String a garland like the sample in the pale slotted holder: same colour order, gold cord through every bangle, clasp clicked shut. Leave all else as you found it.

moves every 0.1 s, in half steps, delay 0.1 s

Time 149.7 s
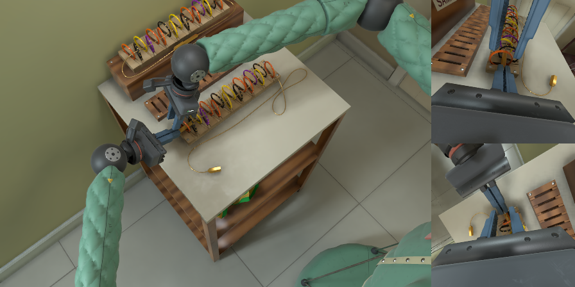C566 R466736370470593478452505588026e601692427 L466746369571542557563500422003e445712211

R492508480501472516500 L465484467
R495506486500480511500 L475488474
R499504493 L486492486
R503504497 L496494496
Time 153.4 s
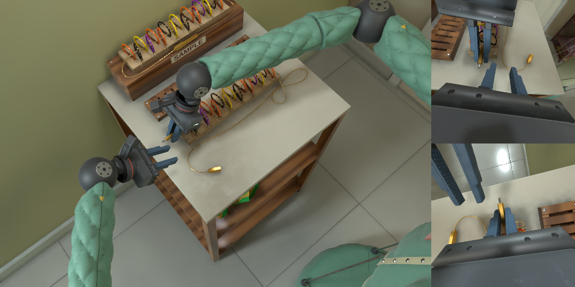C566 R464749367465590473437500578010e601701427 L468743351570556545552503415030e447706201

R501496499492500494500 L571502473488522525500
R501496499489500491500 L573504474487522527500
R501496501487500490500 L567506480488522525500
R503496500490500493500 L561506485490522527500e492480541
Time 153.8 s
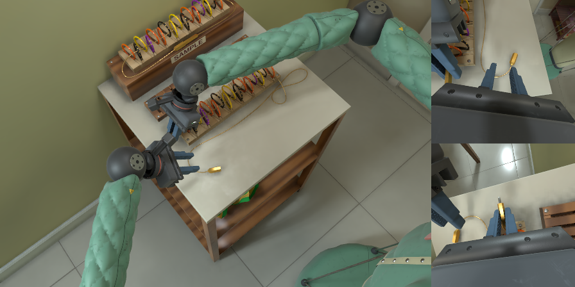C566 R464749366471590466438509578010e600704426 L485744345562574527535504407030e446701204

L548508489488522525500e492476549
L541506494488522525500e491482554
R503496500500500500500 L535506496490518521500
L523508498494512514500
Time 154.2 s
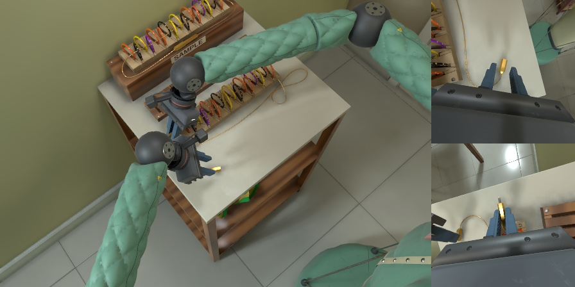C566 R464749366472589464438511577010e600704426 L493746344552584513522502402030e444697211

L511506500
R501496499 L504504499499502501500
hold
L503498500
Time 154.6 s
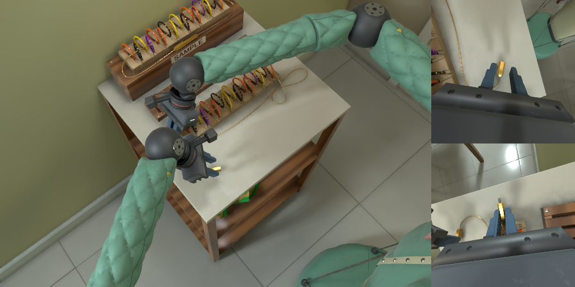C566 R464749366472589464438512577010e599704426 L494748344549587509518500402030e444696215

hold
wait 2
L503506500500498500500
L504516501
L504522501
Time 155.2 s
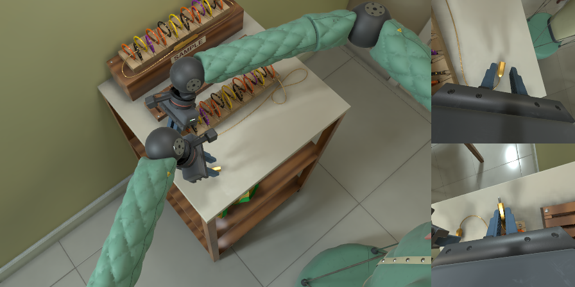C566 R464749366472589464438512577010e599704426 L495749344549587509519500402030e444697215

L503522503
L501514501500498500500
L503504500
hold
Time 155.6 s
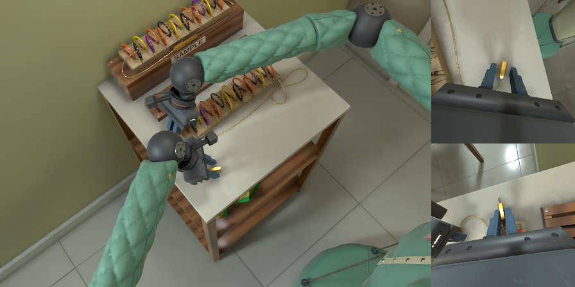C566 R464749366472589464438512577010e599704426 L494754344549587510519500402030e444699215

hold
L503496500500500500470
hold
hold
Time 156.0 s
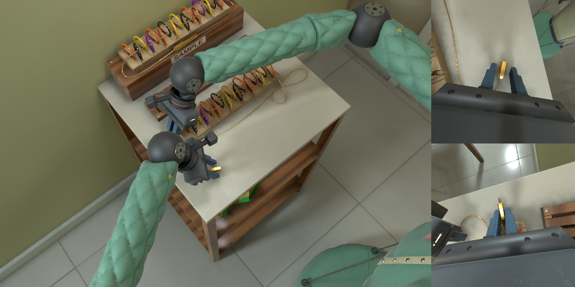C566 R464749366472589464438512577010e599704426 L495754344549587510519500402016e444699215

hold
hold
hold
L492484497507496504500
L477472494514490506500
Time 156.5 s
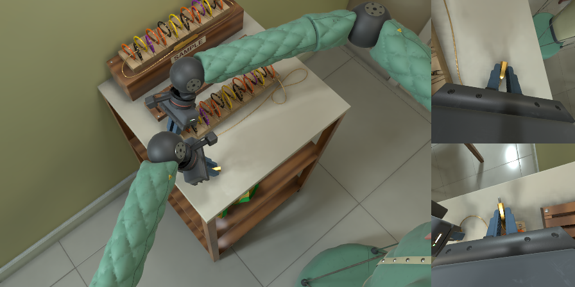C566 R464749367472589464438512577010e599704426 L494753344548587512520502402015e444698214

L463464494518484507500
R504496496 L456466498521482507500
R513494487500502500500 L455474502524482507500e508498453
R523490475499506499500 L455484508525480509500
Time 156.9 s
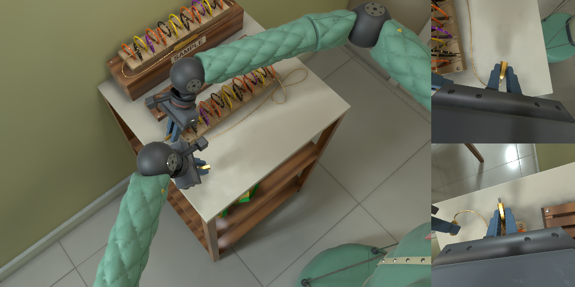C566 R465749365472589465438512578010e600704426 L485747343541586530532518407015e446697202

R542486457496510499500 L453488509525480509500
R557488447494514497500 L455490511522480509500
R571496456494516497500e535500519 L459492509521482507500
R575504472494516497500 L469494508517486506500
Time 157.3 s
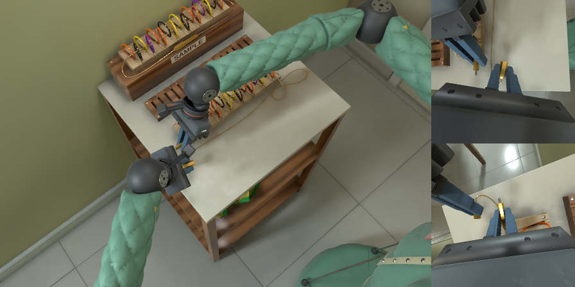C566 R474747357470589465445514582010e604704429 L476745345531582548542533415015e448698194

R558504480494512497500 L482494504
R539504479497508497500 L491496503504498501500
R514500483 L499498501501500501500
R503500492
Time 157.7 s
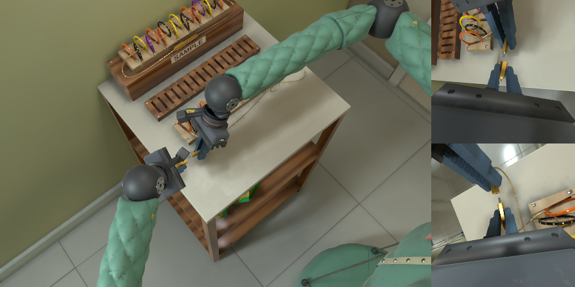C566 R484749352469588465452517586010e611703433 L472745346527579554545539420015e449699190

hold
hold
hold
hold
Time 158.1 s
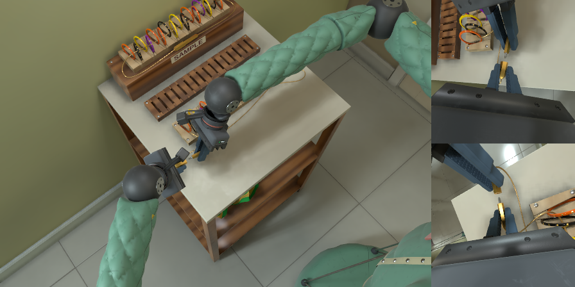C566 R484749352469588465452518586010e611703432 L472745346527580554545539420015e449699190

L501496499
hold
R501496499
hold
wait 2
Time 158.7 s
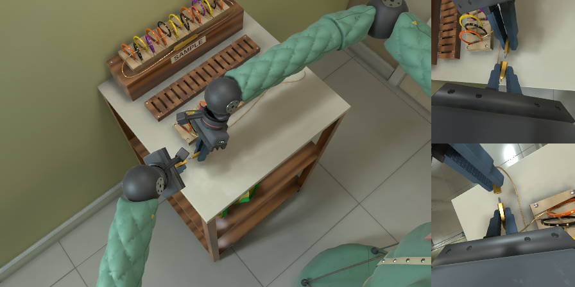C566 R484749352469588465452517586010e611703432 L472745346527580554545539420015e449699190

R497496497
R492498494
R490498493 L503496500
R493498496
R496496496
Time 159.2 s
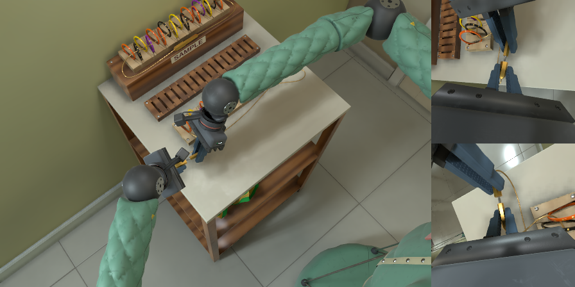C566 R482749351469588465452518586010e609704431 L472745346527580554545539420015e449699190

R494496494499500501500 L506496500
R494496494 L508496503501502499500
R493498496
R496498496 L508498503
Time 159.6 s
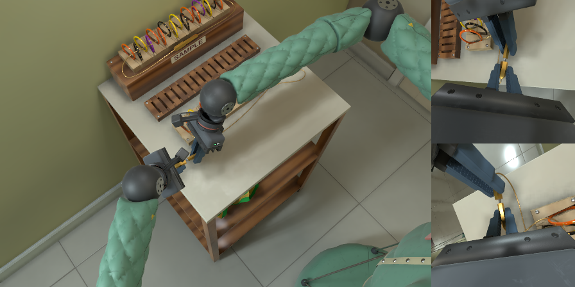C566 R480749350469588464452518586010e608704431 L472745346527580554544540420015e449699190

hold
R499498496500502503500
hold
hold
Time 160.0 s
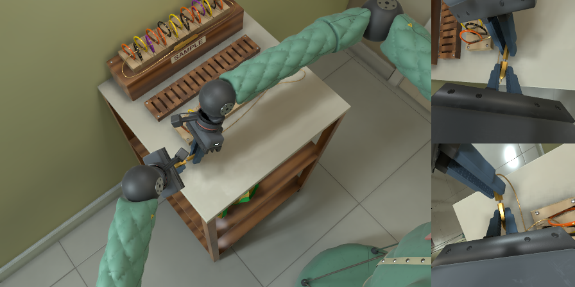C566 R480749350469588465452517586010e608704431 L471745346527580554544540420015e449699190

R494496494489500497500 L513496504513502504500
R493496490478500491500 L513498504525502509500
R493498487473500490500e483538488 L515498504530502510500
R492496489478502491500e483530488 L517498506527502510500
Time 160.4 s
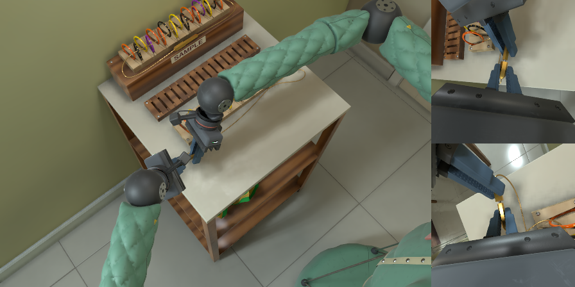C566 R480749349473586456453528584010e607708430 L471745346522575563542550425015e451700185

R493496493496502501500e486514491 L517496506507504499500
R493500496513502510500e490494496 L515498504485504487500
R493498498522500515500 L514498506475502483500
R493498498522500515500 L514498506475502483500e484490549
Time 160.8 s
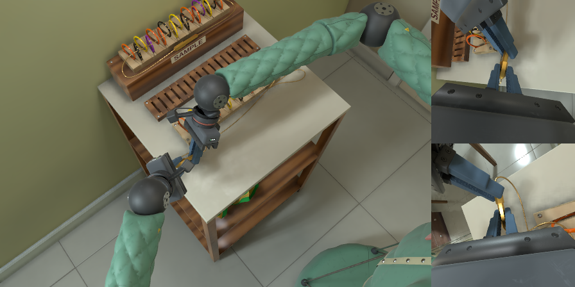C566 R479749349473585455454530583010e607708430 L472745346523573564541552425015e451700185

R494496497514500509500 L514498506483502488500e488494539
R496496496504500504500
L515500504
hold
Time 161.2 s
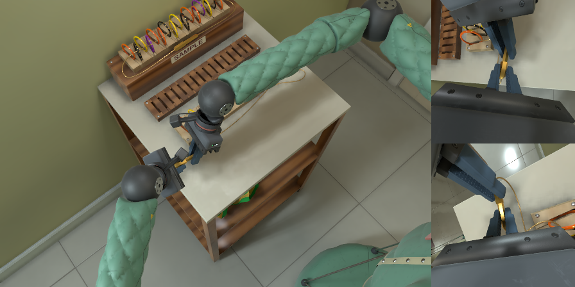C566 R479749349468588464452518586010e607704431 L472745346528579554545539420015e449698190

R494496494499500501500 L515498504504502499500
R493496490490500496500 L515498504513502504500
R492496489485500493500 L515498504518502507500
R490498490494502500500 L515500504506502500500
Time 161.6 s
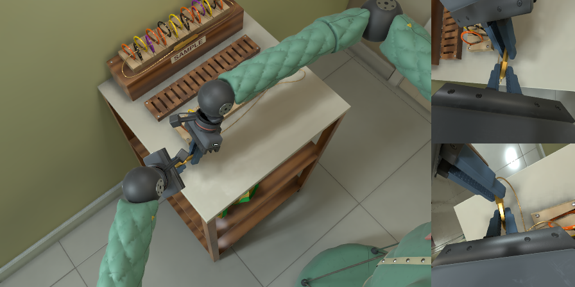C566 R479749349471587460452522585010e607706430 L471745346525577558544545422015e450699187

R492498494510502507500 L515500504489502489500
R496496499513500507500 L514498506486502488500
R500496500506500503500 L508498503493502496500
R504498499503500500500 L506498500497502500500
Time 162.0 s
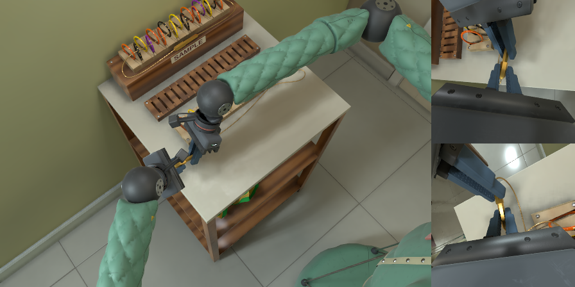C566 R479749349469588464452518586010e607704430 L471745346527579555545540420015e449699190

R506496500 L504498499499500501500
L501498499
hold
hold
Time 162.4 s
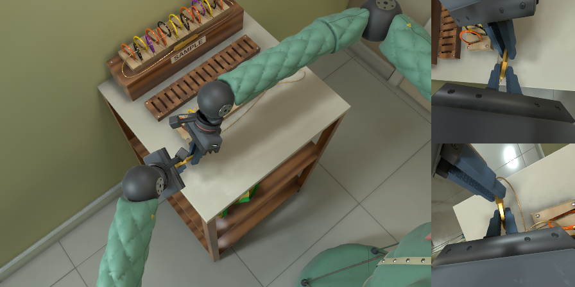C566 R479749349469588465452517586010e606703430 L472745346527579554545539420015e449699190

L501498499
R503496500500500500513 L503498500
hold
hold
hold
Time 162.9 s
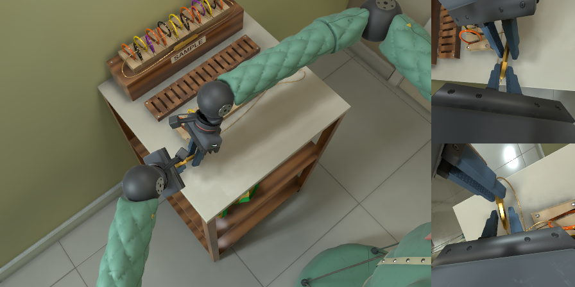C566 R479749349469588465452517586023e607703430 L472745346527580554545539420015e449699190

R506492500
R518472507
R535450516e522480512 L504496499
R557446531e546478522 L508500500494500497500
R572456537 L511506500487500493500
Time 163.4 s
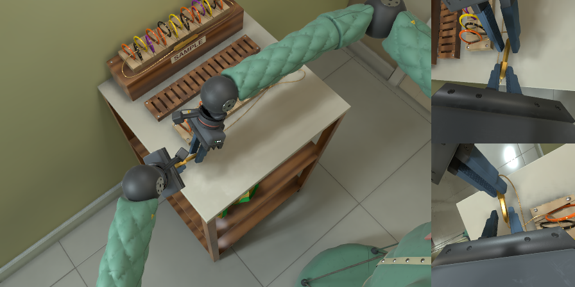C566 R482744351469588465452517586023e610700432 L472745346527580554545539420015e449699190

R563468534 L514514503478500488500
R545478523 L517522503471500484500
R522488512 L517522503469500483500
L518520502471500484500
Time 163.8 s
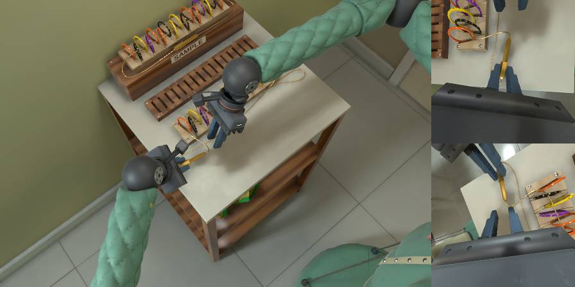C566 R495737358469588465452517586023e623698438 L475749347535585539548520414015e446698200

L517516500475500485500
L514510500482500490500
L508506500490500496500
L506502500496500499514
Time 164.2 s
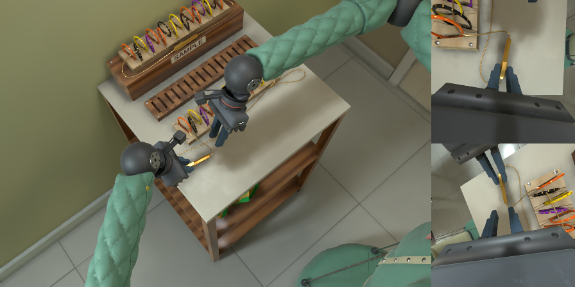C566 R495737358469588465452517586023e623697438 L477753347544586525549501413015e445699207

L503500500
hold
hold
hold
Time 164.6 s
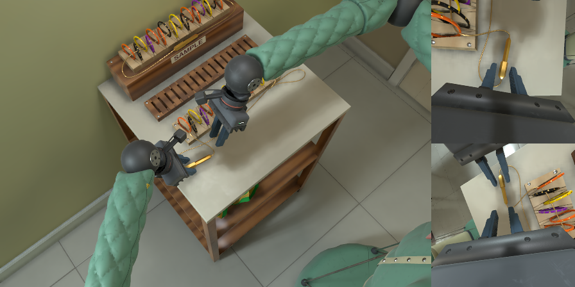C566 R495737358469588465452517586023e623697438 L477754347544586525549500413029e445699207

hold
R513486496e497498500 L496476496
R523476492e507490502 L489454491e499486499
R533462488e513486504 L476436484e502480493
R538456485e515484504 L466426480e502478490
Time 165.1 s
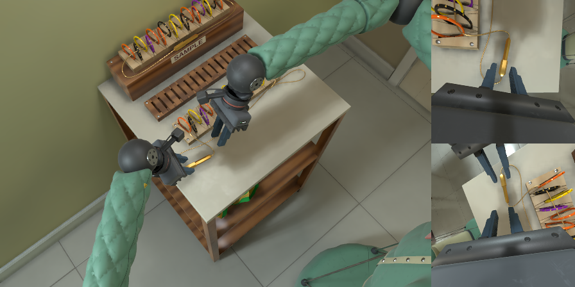C566 R498734357469588465452517586023e626694438 L475748346544586525549500413029e445696205

R537458486 L458428477e503480486
R527470491 L458436477
R514486495 L468452481
L478464488
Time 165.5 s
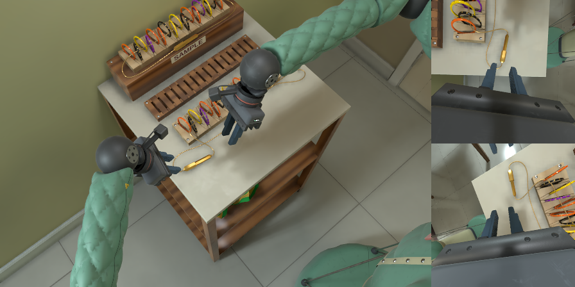C566 R504727355469588465452517586023e629692439 L466734341544586525549500413029e446692200

R503498500 L490482493
L500492497
hold
hold
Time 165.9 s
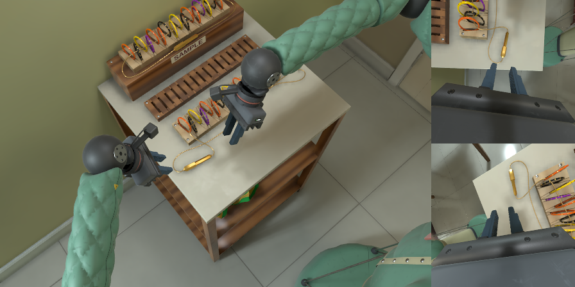C566 R504727355469588465452517586023e629692439 L464731340544586525549500413029e447691200

hold
hold
R501498499
hold
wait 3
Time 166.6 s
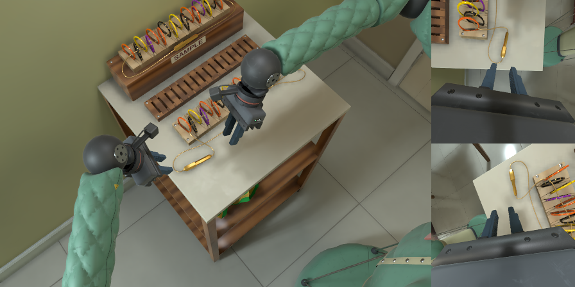C566 R504727355469588465452517586023e629692439 L464731340544586525549500413029e447691200

hold
hold
hold
hold
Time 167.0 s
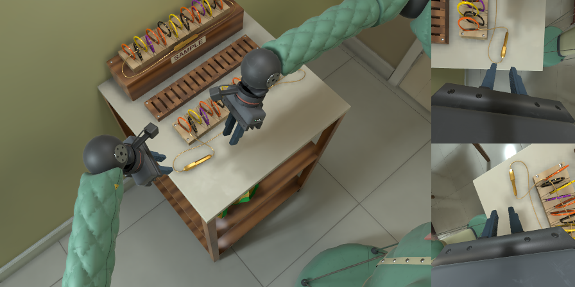C566 R504727355469588465452517586023e629692439 L464731340544586525549500413029e447691200

hold
hold
hold
hold
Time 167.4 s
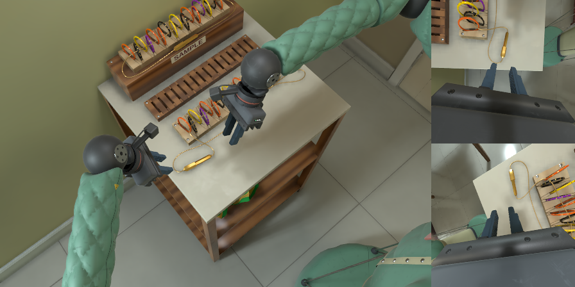C566 R504727355469588465452517586023e629692439 L464731340544586525549500413029e447691200

done
